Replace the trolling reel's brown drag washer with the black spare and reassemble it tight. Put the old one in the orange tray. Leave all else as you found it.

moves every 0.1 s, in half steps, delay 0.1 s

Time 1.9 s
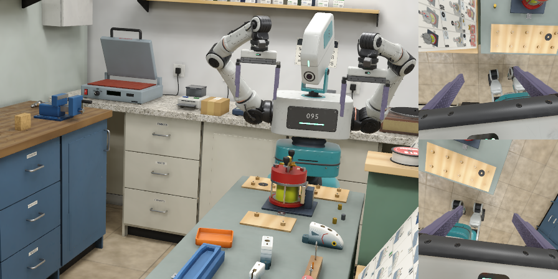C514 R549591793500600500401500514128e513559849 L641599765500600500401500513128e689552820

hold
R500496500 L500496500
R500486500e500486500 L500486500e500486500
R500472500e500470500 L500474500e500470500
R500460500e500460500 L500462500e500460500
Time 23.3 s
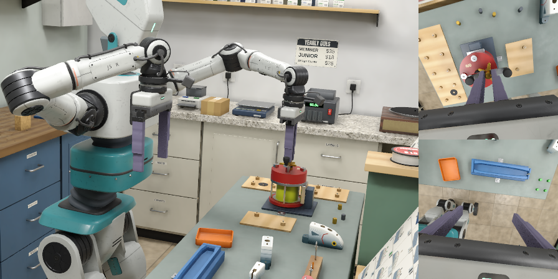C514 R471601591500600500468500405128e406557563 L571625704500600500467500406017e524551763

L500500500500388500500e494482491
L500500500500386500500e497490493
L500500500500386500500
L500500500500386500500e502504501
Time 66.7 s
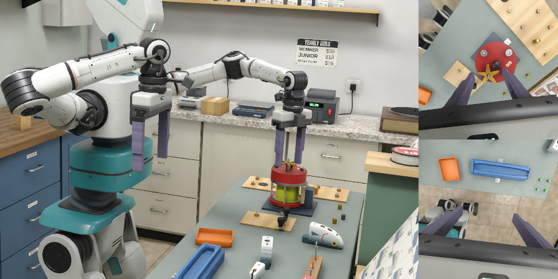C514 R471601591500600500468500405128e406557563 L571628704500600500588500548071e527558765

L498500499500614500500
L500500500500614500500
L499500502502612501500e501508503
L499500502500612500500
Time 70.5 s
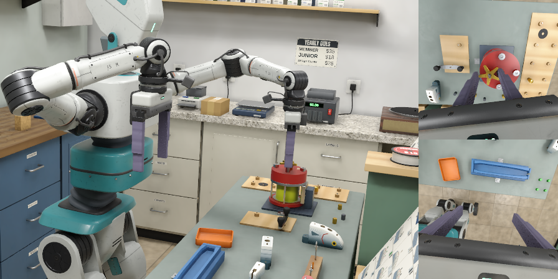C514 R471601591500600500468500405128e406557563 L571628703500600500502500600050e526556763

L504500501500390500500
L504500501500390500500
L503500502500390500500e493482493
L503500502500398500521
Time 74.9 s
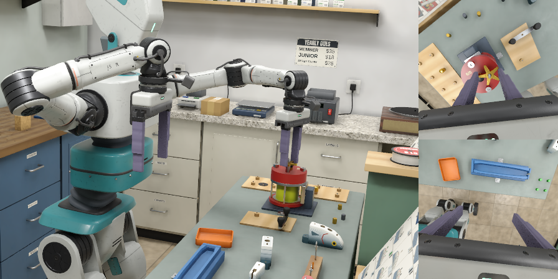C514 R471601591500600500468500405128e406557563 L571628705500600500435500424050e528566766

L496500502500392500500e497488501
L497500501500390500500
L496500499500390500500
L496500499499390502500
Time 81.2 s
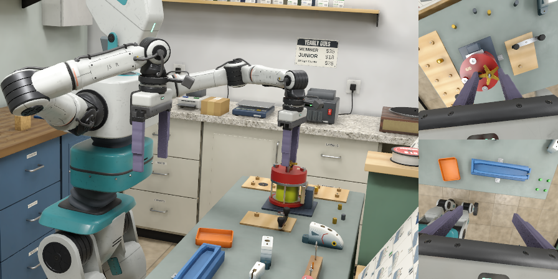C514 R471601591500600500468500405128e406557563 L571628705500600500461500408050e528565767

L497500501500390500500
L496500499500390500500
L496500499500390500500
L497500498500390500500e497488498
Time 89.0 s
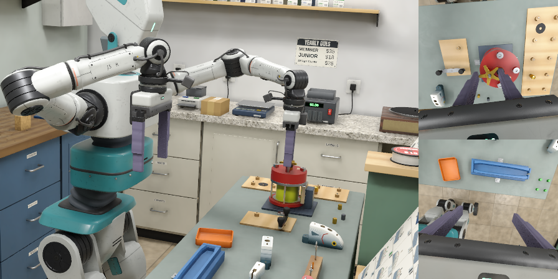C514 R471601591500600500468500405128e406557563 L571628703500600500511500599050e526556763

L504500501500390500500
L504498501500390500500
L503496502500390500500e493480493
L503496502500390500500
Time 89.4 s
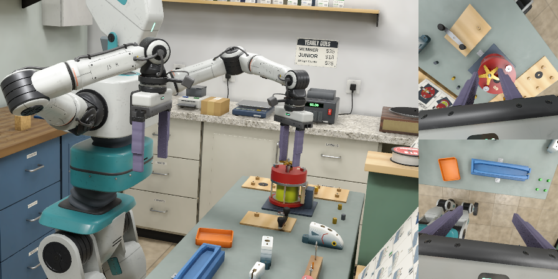C514 R471601591500600500468500405128e406557563 L571628703500600500442500581050e526554762

L503494502501398498500
L501494503501436498500
L499498502500478500500
hold
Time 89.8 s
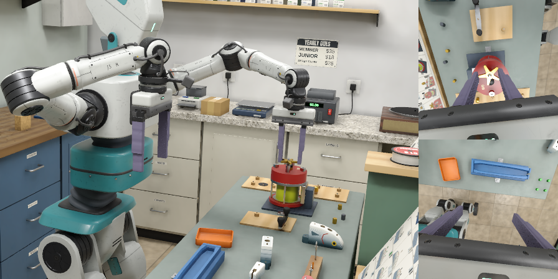C514 R471601591500600500468500405128e406557563 L572627704501600500403500524050e524550761

hold
L500488500
L500476500
L498468499
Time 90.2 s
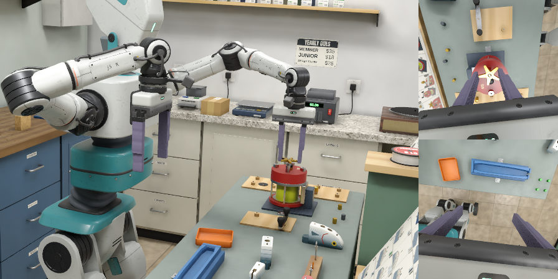C514 R471601591500600500468500405128e406557563 L572625704500600500403500524050e524550761

L498466496500502500500
L489474488500512500500
L476486479500526500500
L465496470500550500500
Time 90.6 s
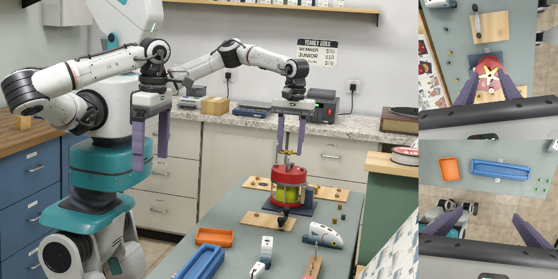C514 R471601591500600500468500405128e406557563 L571619703500600500404500527050e523547761

L457504460500570500500
L451518455502588501500
L447528450500600500500e507510483
L448538451499602502500e509516482
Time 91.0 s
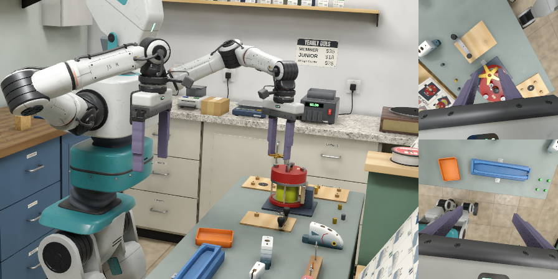C514 R471601591500600500468500405128e406557563 L560621693500600501437500578050e523548759

L452546456499604502500e512524482
L458558462499604502500
L464566467498604499500
L472570474498604499500
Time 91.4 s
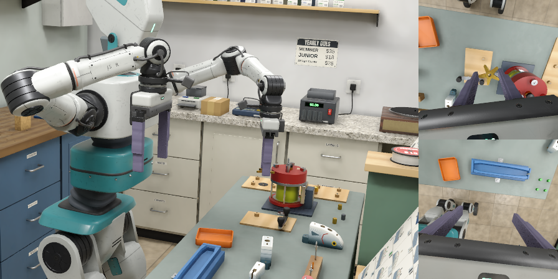C514 R471601591500600500468500405128e406557563 L550632684500600500512500599050e526553754

L479572481499600502500
L488570489499586502500
L493564493498566499500
L497558498498538499500e507524490
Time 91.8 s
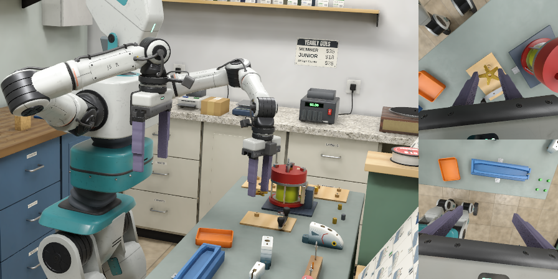C514 R471601591500600500468500405128e406557563 L546648680500600500574500568050e530563752

L500552500500514500500e505520489
L500542500
L500530500
L500522500
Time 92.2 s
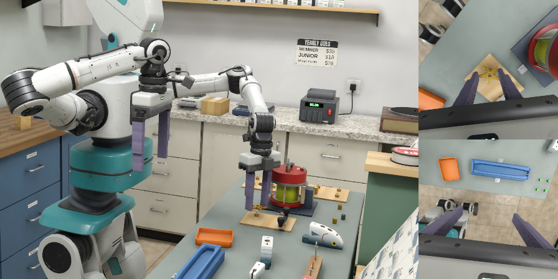C514 R471601591500600500468500405128e406557563 L546659680500600500581500559050e531568750

L500518500500500500516
L500512500
hold
hold
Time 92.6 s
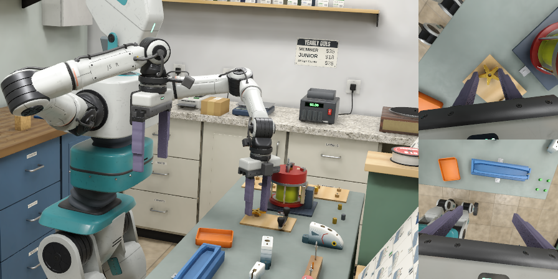C514 R471601591500600500468500405128e406557563 L546662680500600500581500559050e531570749

hold
hold
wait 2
L502486501
L502472501500502500460
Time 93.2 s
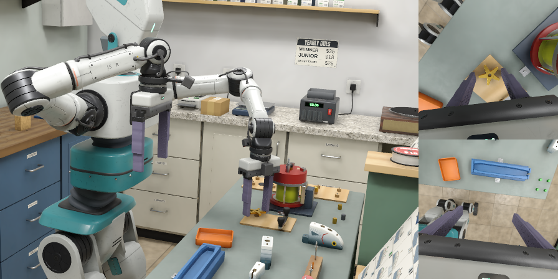C514 R471601591500600500468500405128e406557563 L545662680500600500581500559066e531570749

L502458501500518500500
L502446504500538500500
L504438508500566500500
L508436517500592500500
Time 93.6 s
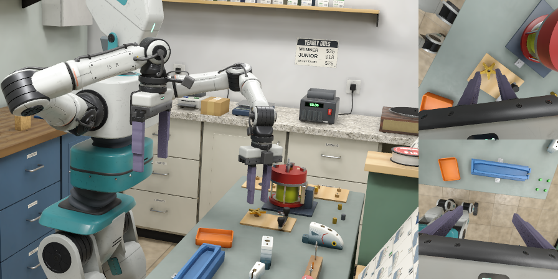C514 R471601591500600500468500405128e406557563 L546651680500600500592500540028e530567751

L512436525500606500500
L517440533500610500500e493482532
L518444541500610500500
L521450548502612501500
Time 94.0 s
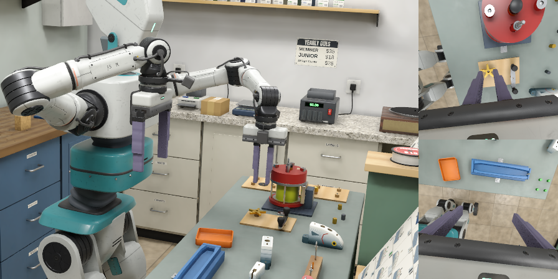C514 R471601591500600500468500405128e406557563 L549637687500600499592500462026e529563758

L527458554502612501500
L530466556500612500500
L530474560500612500500e490502544
L528480562501608498500e490502541
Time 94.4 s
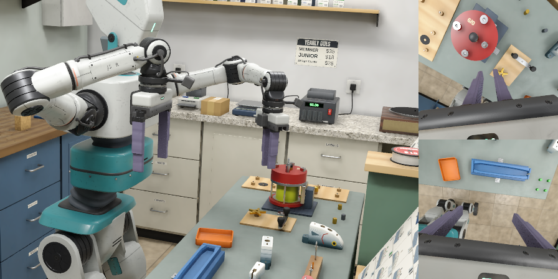C514 R471601591500600500468500405128e406557563 L555628699500600499531499405026e528563768

L529486558501600498500e490506537
L527496554503588499500
L522504543502562501500
L517512533502536501500
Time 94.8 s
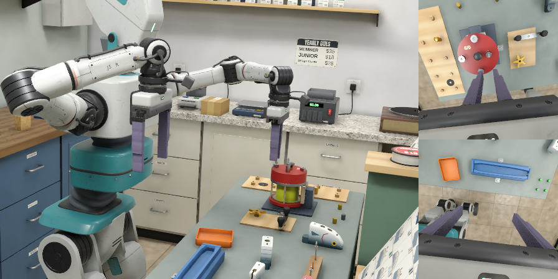C514 R471601591500600500468500405128e406557563 L561626711500600500462500407026e525565777

L509522518501516498500
L502530504
L500530500
L500524500500500500482
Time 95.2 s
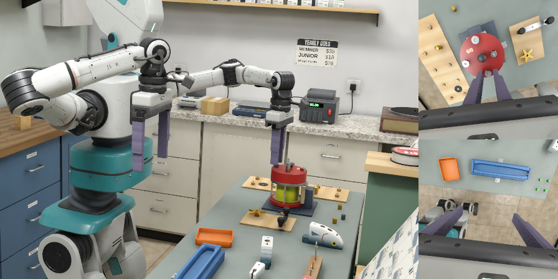C514 R471601591500600500468500405128e406557563 L563631714500600500452500412026e525567779

L500514500
hold
L500500500
hold
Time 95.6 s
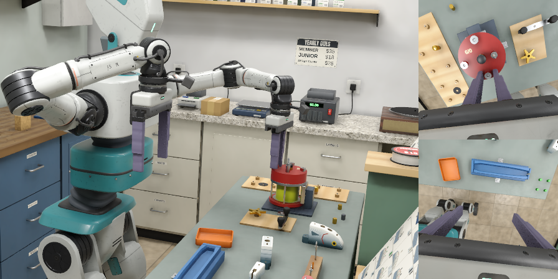C514 R471601591500600500468500405128e406557563 L563634714500600500452500412020e525569780

hold
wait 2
L500500500500452500500
L500500500500404500500e498490499
L500500500500388500500
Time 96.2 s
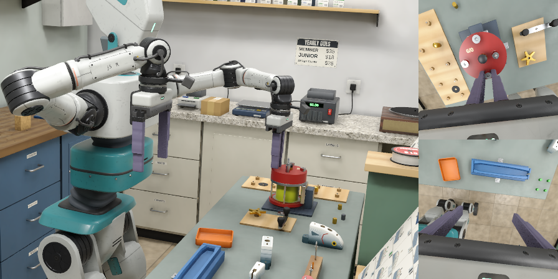C514 R471601591500600500468500405128e406557563 L563634715500600500456500410017e525569780

L500500500500386500500
L500500500500386500500
L500500500500386500500e498490499
L500500500500386500500
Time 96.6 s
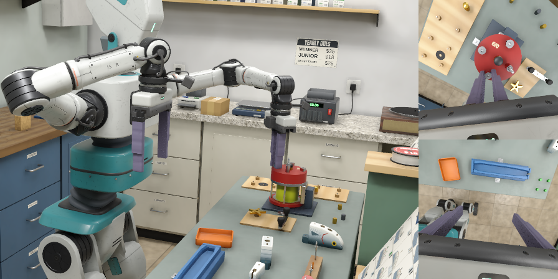C514 R471601591500600500468500405128e406557563 L563634715500600500549500413017e525567779

L500500500500388500500
L500500500500388500500
L500500500500386500500e497486498
L500500500500386500500
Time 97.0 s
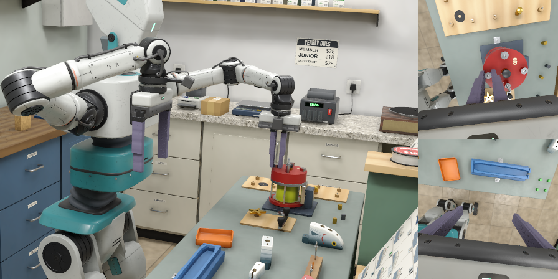C514 R471601591500600500468500405128e406557563 L563634715500600500598500481017e524566779

L500500500500386500500
L500500500500386500500
L500500500500388500500
L500500500500388500500e497484498
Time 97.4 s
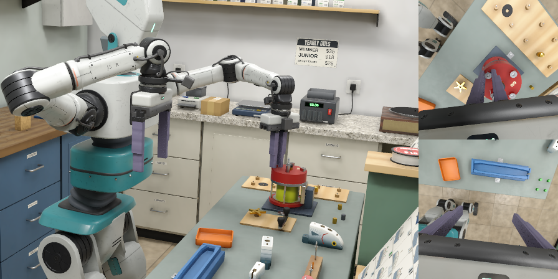C514 R471601591500600500468500405128e406557563 L563634715500600500584500555017e524563779

L500500500500386500500
L500500500500386500500
L500500500500388500500
L500500500500388500500
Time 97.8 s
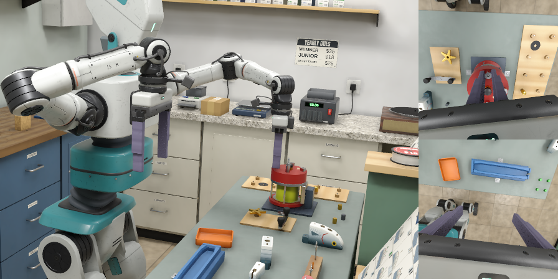C514 R471601591500600500468500405128e406557563 L563634715500600500502500600017e523561778

L500500500500386500500e496484495
L500500500500386500500
L500500500500386500500
L500500500500386500500
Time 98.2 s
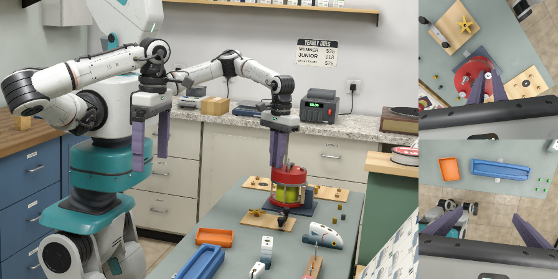C514 R471601591500600500468500405128e406557563 L563634715500600500425500566017e523558778

L500500500500396500510
L500500500500436500500
L500500500500478500500
hold
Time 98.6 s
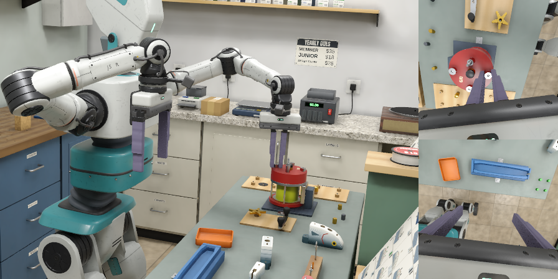C514 R471601591500600500468500405128e406557563 L563634715500600500400500501017e522556777

hold
hold
hold
hold
L500500500500548500500e501498498
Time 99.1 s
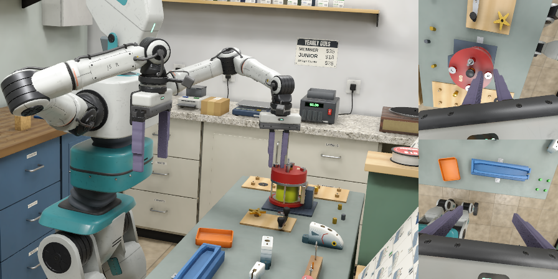C514 R471601591500600500468500405128e406557563 L563634715500600500400500500027e522556777

L500500500500596500500
L500500500500612500500
L500500500500612500500
L500500500500614500500
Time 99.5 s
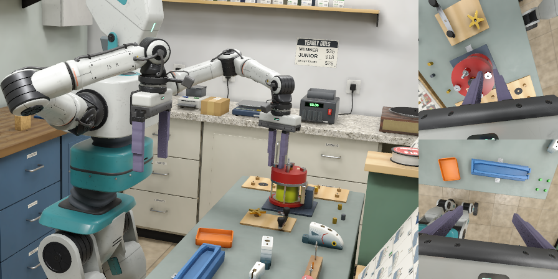C514 R471601591500600500468500405128e406557563 L563634715500600500422500563027e523557778

L500500500500614500500
L500500500500612500500e502506501
L500500500500612500500
L500500500500614500500
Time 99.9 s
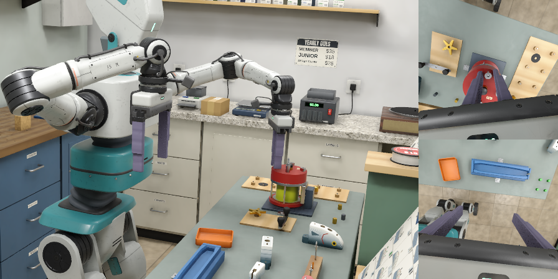C514 R471601591500600500468500405128e406557563 L563634715500600500498500600027e523560778

L500500500500614500500
L500500500500614500500
L500500500500612500500e501508503
L500500500499612502500
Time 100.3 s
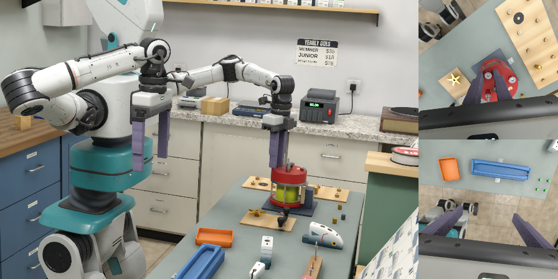C514 R471601591500600500468500405128e406557563 L563634715500600500575500566027e524563779

L500500500499614502500
L500500500500614500500e501506503
L500500500500612500500
L500500500500612500500
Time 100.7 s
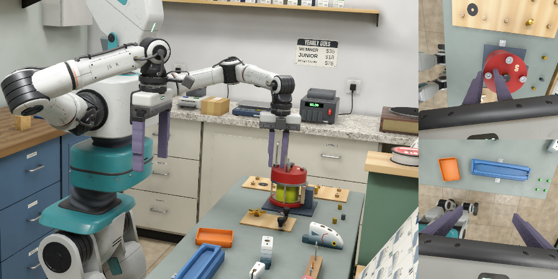C514 R471601591500600500468500405128e406557563 L563633715500600500599500485027e524565779

L500502500500614500500e501508503
L500500500500614500500
L500500500500612500500
L500500500500612500500e500502500
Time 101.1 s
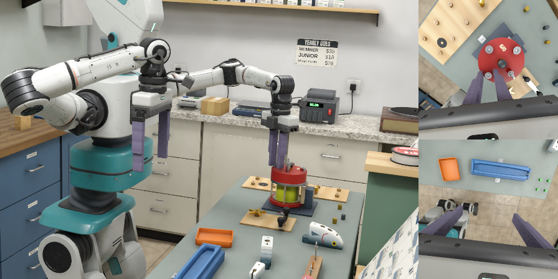C514 R471601591500600500468500405128e406557563 L563634715500600500552500415027e525567779

L500500500500614500500
L500500500500614500500
L500500500500604500482
L500500500500564500500
